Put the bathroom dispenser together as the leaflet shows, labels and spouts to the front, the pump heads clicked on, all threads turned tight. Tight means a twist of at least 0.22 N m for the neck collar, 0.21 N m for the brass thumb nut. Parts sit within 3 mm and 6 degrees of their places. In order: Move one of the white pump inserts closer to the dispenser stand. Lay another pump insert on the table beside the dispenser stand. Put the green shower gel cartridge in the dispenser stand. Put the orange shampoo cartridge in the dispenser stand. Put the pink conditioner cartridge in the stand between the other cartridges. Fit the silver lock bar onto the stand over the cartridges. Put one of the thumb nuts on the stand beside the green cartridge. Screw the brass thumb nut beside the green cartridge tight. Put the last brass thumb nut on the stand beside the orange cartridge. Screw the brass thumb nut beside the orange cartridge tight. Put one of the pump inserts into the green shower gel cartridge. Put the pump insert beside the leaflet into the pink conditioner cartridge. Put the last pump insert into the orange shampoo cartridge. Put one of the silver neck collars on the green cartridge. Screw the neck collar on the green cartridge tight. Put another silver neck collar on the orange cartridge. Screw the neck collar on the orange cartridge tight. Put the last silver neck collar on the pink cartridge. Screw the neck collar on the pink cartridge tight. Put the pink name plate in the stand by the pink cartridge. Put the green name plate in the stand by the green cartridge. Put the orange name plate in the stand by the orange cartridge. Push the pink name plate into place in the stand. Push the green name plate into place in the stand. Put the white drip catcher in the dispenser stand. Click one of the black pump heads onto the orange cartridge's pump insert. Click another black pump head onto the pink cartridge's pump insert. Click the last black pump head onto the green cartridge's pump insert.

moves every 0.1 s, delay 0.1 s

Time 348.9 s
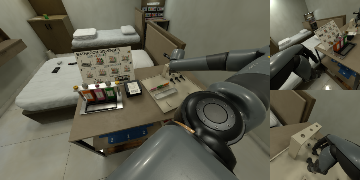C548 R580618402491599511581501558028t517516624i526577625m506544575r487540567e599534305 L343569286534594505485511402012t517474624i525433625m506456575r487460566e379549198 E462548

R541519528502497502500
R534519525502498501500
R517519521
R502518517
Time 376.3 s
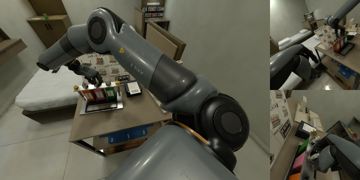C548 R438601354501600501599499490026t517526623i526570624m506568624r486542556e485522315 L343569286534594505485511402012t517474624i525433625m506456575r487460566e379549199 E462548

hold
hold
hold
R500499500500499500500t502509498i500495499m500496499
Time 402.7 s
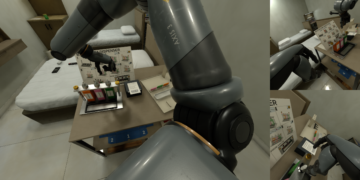C548 R463582360501600505596498528038t517510624i527587625m506544575r487540567e511495314 L342569286534594505485511402012t517474624i525433625m506456575r487460566e379549199 E462548

R553507511502481499500t500509500i499488500e572505521
R552515511502481499500i499488500e574519522
R550524511502481498500t500507500i499488500e572531521
R547529511502481498500t500499500i500498500e570541516
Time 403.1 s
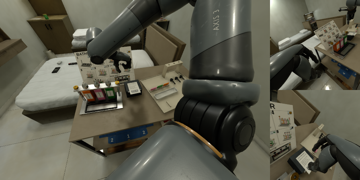C548 R486584365500600508584495555020t517522624i526573625m506544575r487540567e542496322 L342569286534594505485511402012t517474624i525433625m506456575r487460566e379549199 E462548

R545531510502481499500t500510498i499490497m500500498r500500498e570549508
R545531510503481500500t500502500i500497500m500499500r500499500e571554496
R546531511503481500500t500504500m500500501e568556483
R546530511503481500500t500503500i500498500m500500501r500500501
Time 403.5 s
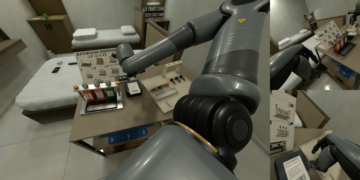C548 R506597369499600510564493577008t517528623i525563624m506544574r487540566e573517325 L343569286534594505485511402012t517474624i525433625m506456575r487460566e379549198 E462548

R547528511503482499500t502516496i499485495m500500497r500501498e554540459
R548528510504482499500t500501500i500501500m500501500r500501500e543525453
R549527511504482499500t499497501m500500501e533509451
R549526512503481499500t499492502m500500502e521497456
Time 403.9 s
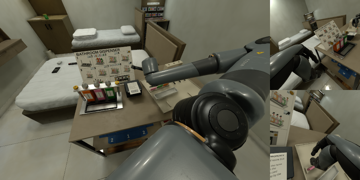C548 R526611373497599512539490591000t518537622i524555622m506544573r487541565e597535309 L342569286534594505485511402012t517474624i525433625m506456575r487460566e378549198 E462548

R546525512503482500500e513489465
R543525511503483500500t500498500e505486477
R534522508502487500500e500489490
R523517506501492500500e499494498
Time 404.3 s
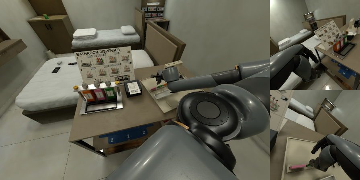C548 R546622378494599515513486598008t517529623i525564625m506544575r487541566e603531294 L342568286534594506485511402012t517474624i525433625m506456575r487460566e378549199 E462548

R511510503500496500500e499497501
R503503501
hold
hold
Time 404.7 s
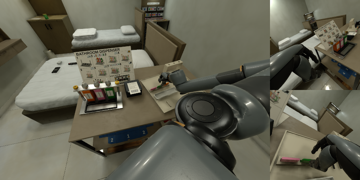C548 R552626379493599515504485599009t517529623i525564625m506544575r487541566e603529293 L342568286534594505485511402012t517474624i525433625m506456575r487460566e379549198 E462548

hold
hold
R501509500501500502500
R501517500502500503500e497501511
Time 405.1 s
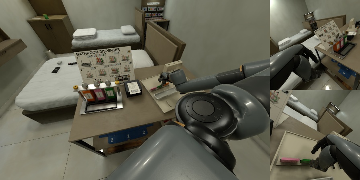C548 R552627379493599515505485599009t517529623i525564625m506544575r487541566e603529293 L342568286534594505485511402012t517474624i525433625m506456575r487460566e379549199 E462548

R501518500501499502500e495499514
R501515500e495499513
R500508500
hold
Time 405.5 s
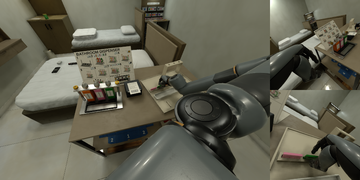C548 R553634379490598516504484599009t517529623i525564625m506544575r487541566e601530298 L342568286534594505485511402012t517474624i525433625m506456575r487460566e379549198 E462548

hold
hold
R500500500t500503500i500498500
Rt500505500i500496500
Ri500496500
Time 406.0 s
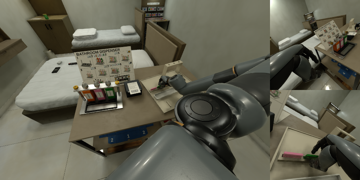C548 R553634379490598516505484599008t517529623i525564625m506544575r487541566e601530299 L342569286534594505485511402012t517474624i525433625m506456575r487460566e379549199 E462548

Rt500504500i500495500
Rt500504500i500495500
Ri500495500
Rt500504500i500495500
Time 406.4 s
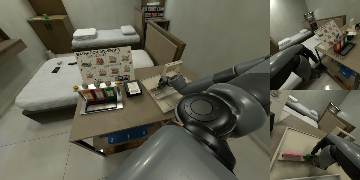C548 R553634379490598516505484599000t517534623i525558625m506544575r487541566e601530299 L342569286534594505485511402012t517474624i525433625m506456575r487460566e379549199 E462548

Rt500504500i500495500
Rt500504500i500497500
Rt501503499i500495498m500500499
Rt501508497i499491496m500500497r500500498
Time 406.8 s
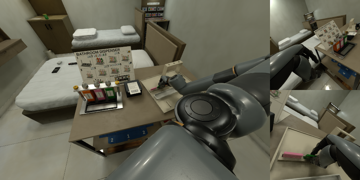C548 R553634379490598516504484599000t517537624i524555626m506544575r487541566e601530299 L342569286534594505485511402012t517474624i525433625m506456575r487460566e379549199 E462548

Rt502512495i499487494r500500497
R500499500m500500497
R499491501t502513496i499487495m500500497r500500497
R498484504m500500497r500500497e499492496
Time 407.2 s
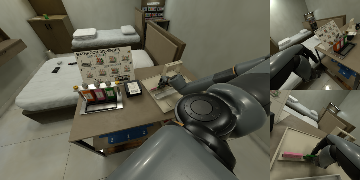C548 R553634379490598516504484599000t516538623i524553625m506544572r487541564e601530299 L342569286534594505485511402012t517474624i525433625m506456575r487460566e379549198 E462548

R491487515496500497500m500500497
R484495525492501495500m500500497r500500497
R482503527492501496500
R486507521494500497500t504512496m500500497r500501497
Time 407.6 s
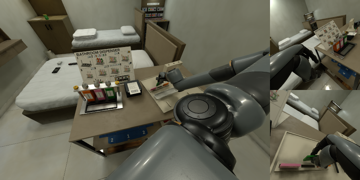C548 R549630386494599511505489599000t515539623i524553625m506544568r487541561e598529304 L342569287534594506485511402012t517474624i525433625m506456575r487460566e378549199 E462548

R493504511497500498500
R498500503m500500497r500501498
hold
hold
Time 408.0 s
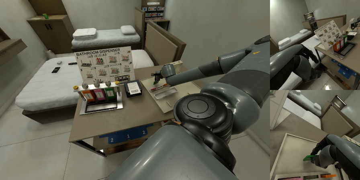C548 R546632391497600505505495600000t515538623i524553625m506544565r487542558e595531310 L342569286534594505485511402012t517474624i525433625m506456575r487460566e379549198 E462548

Rm500501499r500501499
hold
hold
hold
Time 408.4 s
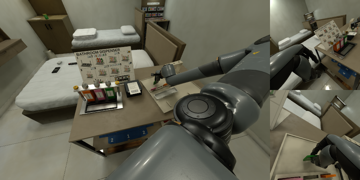C548 R546632391497600505505495600000t515538623i524553625m506545564r486543557e595531310 L343569286534594505485511402012t517474624i525433625m506456575r487460566e379549198 E462548

R500503500501500501500
R499507499502500502500
R500508499
R500506500501500501500
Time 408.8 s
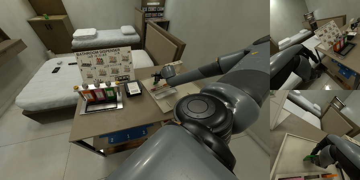C548 R545633391495600506505494600000t515538623i524553625m506545564r486543556e595531310 L343569286534594505485511402012t517474624i525433625m506456575r487460566e379549199 E462548

hold
hold
hold
Rt502506498i499493497
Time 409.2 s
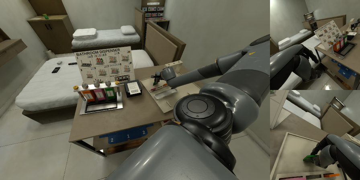C548 R545635391495600507505493600000t515538623i524553625m506545564r486543556e595532311 L342569286534594505485511402012t517474624i525433625m506456575r487460566e379549198 E462548

Rt500501500i500499500
Rt500499500i500501500
Rt500498500i500502500
Rt500498500i500502500
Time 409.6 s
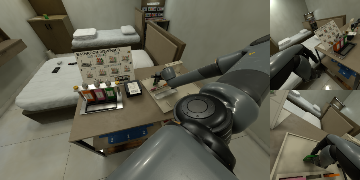C548 R545635391495600507505493600000t515537623i524555625m506545564r486543556e595532311 L342569286534594505485511402012t517474624i525433625m506456575r487460566e379549198 E462548

Rt500497500i500503500
Rt501492500i501509500m500499504r500499504
Rt501487500i501513500m500500506r500499505
Rt502483500i502517500m500500506r500499505
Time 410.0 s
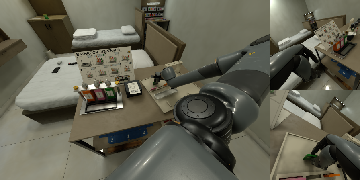C548 R545635391495600507505493600001t515534623i524558625m506545564r486543557e595532311 L342569286534594505485511402012t517474624i525433625m506456575r487460566e379549198 E462548

Rt501481500i502518500m500500506r500499505
Rt501484500i502516500m500500505r500499505
Rm500499504r500499504
Rm500500503r500499503
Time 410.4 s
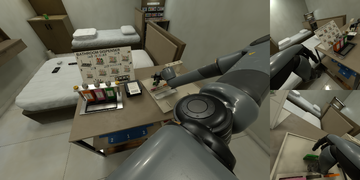C548 R545635391495600507505493600032t517513624i526579625m506544572r487541564e595532311 L342569286534594505485511402012t517474624i525433625m506456575r487460566e379549198 E462548

hold
hold
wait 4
R501500499
R500495499
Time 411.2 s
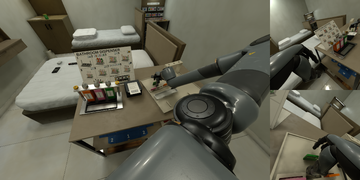C548 R545635391495600507505493600039t517508623i527584625m506544575r487540567e595532311 L342569286534594505485511402012t517474624i525433625m506456575r487460566e379549198 E462548

R500485499
R499481498501497499500
R498485495504492497500
R498490493508486494500
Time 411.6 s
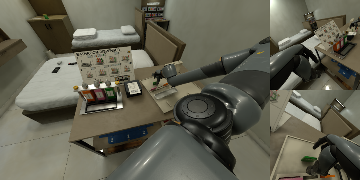C548 R545629390496600509501491600039t517508623i527584625m506544575r487540567e596530308 L343569286534594505485511402012t517474624i525433625m506456575r487460566e379549199 E462548

R497495491512480492500
R496498490514477492500
R496499490514476492500
R497500489513476491500
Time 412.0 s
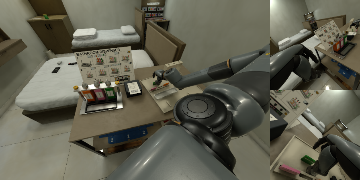C548 R543626387502596527470475592039t517508623i527584625m506544575r487540567e598528303 L342569286534594505485511402012t517474624i525433625m506456575r487460566e379549198 E462548

R497500489513476491500
R497500489514476491500e506506490
R497501490514476491500
R498501490513475491500
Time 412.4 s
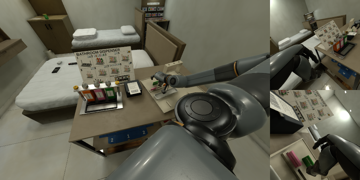C548 R542626382501588548435464567039t517508623i527584625m506544575r487540567e601529299 L343569286534594505485511402012t517474624i525433625m506456575r487460566e379549199 E462548

R498501490513475491500
R497500491513476491500
R497500490513476491500
R498500490513476491500
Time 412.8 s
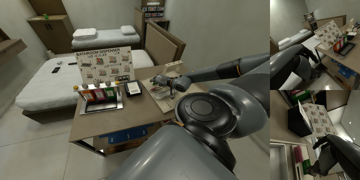C548 R540625378491577564412465531039t517508623i527584625m506544575r487540567e601529298 L343569286534594505485511402012t517474624i525433625m506456575r487460566e379549199 E462548

R497500490514476491500
R497501491514476491500
R498501491513476491500
R498500492512479492500
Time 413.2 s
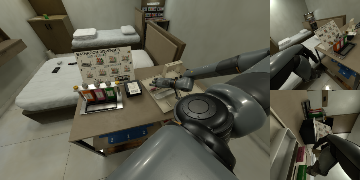C548 R539625374475564573404475489039t517508623i527584625m506544575r487540567e599528300 L342569286534594505485511402012t517474624i525433625m506456575r487460566e379549199 E462548

R498500494510483493500e496497506
R499500496506489495500e496497505
hold
hold
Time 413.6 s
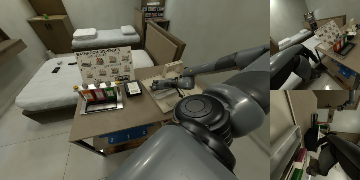C548 R538625372464557574407486465039t517508623i527584625m506544575r487540567e598526302 L342569286534594505485511402012t517474624i525433625m506456575r487460566e379549198 E462548

hold
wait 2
R500507500
R500513499500500501500
R500515499
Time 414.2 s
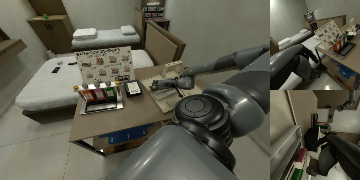C548 R538626372464558574407486466039t517508623i527584625m506544575r487540567e598527303 L343568286534594505485511402012t517474624i525433625m506456575r487460566e379549199 E462548

R500513500500501500500
R500512500
R501510499
R500505499
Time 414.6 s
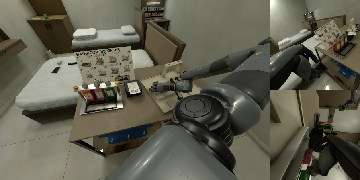C548 R538632372465557574407485467039t517508623i527584625m506544575r487540567e596530308 L342568286534594505485511402012t517474624i525433625m506456575r487460566e379549198 E462548

R500501500
hold
R500500500
Rt500504500i500498500
Rt500507500i500496500
Rt500506500
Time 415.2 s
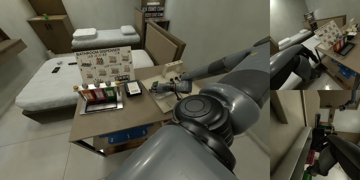C548 R538633372465557574407486467038t517509623i527584625m506544575r487540567e596531309 L342568286534594505485511402012t517474624i525433625m506456575r487460566e379549199 E462548

Ri500496500
Rt500502500i500495500
Rt500502500i500495500
Rt500498500i500498500
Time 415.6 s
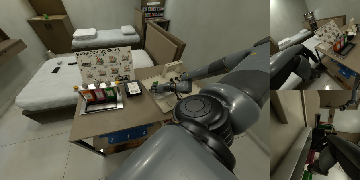C548 R538633372465557574407486467030t517515624i526579625m506544575r487540567e596531309 L342568286534594505485511402012t517474624i525433625m506456575r487460566e379549199 E462548

Rt500504500i500495499m500500499r500500499
Rt500511499i499490498m500500497r500500497
Rt501517498i499486497
R500498499m500500497r500500497
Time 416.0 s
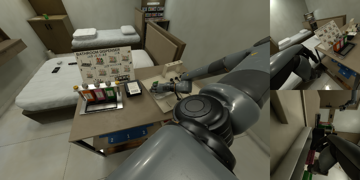C548 R538633372465557574407486467029t517514624i526576625m506544574r487540566e596531309 L342568286534594505485511402012t517474624i525433625m506456575r487460566e379549199 E462548

R498490497t502517497i499484497m500500497r500500497
R494482494m500500497r500500497
R485480484499501500500t503517497m500500497r500500497
R476481474498502500500m500500497r500500497
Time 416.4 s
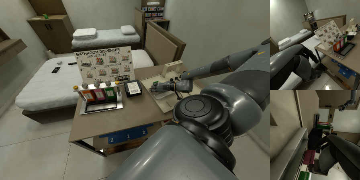C548 R537629370465557574407486467027t515516623i526576625m506544570r487540562e597528305 L342568286534594505485511402012t517474624i525433625m506456575r487460566e379549198 E462548

R469482466497503499500
R465482462497504499500t504516498m500500497r500501498e507492474
R462483462498503499500e508498477
R460485464498503500500
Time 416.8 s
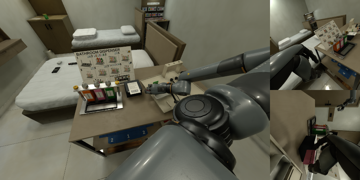C548 R524621356469561573405486472027t516516623i526576625m506544567r487540559e600523295 L343569286534594505485511402012t517474624i525433625m506456575r487460566e379549199 E462548

R461491471498503500500m500501498r500501498
R463496477498503500500e507525503
R463498480498502500500e505527512
R464500484498501500500e495518529
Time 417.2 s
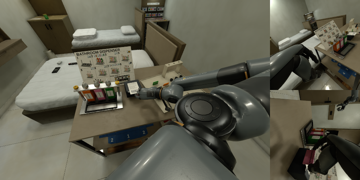C548 R507617343474563573404486477028t516516624i526576625m506545564r487542557e603529292 L343569286534594505485511402012t517474624i525433625m506456575r487460566e379549199 E462548

R468504489499501500500e482506546
R467506492499502500500e472502555
R457507493499503499500
R448508494499504499500
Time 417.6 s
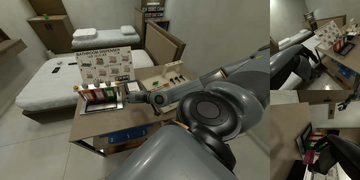C548 R492618337475565572403485480028t516516624i526576625m506545564r487542556e596534309 L342568286534594505485511402012t517474624i525433625m506456575r487460566e378549199 E462548

R444508498498504499500e439521560
R443507503498504499500e439519547
R443505507498504500500e437515535
R443503511498504500500e439511525
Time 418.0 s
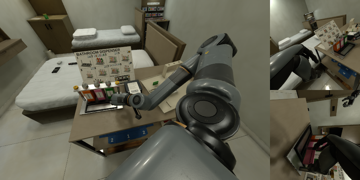C548 R469622336481569570402488486028t516516624i526576625m506545564r487542556e571541335 L343569286534594505485511402012t517474624i525433625m506456575r487460566e379549198 E462548

R445502513498504500500e443507517
R451503513498504501500e452506511
R464507509
R478510506
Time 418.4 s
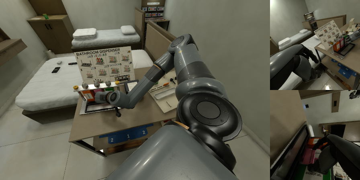C548 R446624341486571569401489492028t516516624i526576625m506545564r487542556e547544343 L343569286534594505485511402012t517474624i525433625m506456575r487460566e379549198 E462548

R491506504500501501500
R498502501
hold
hold
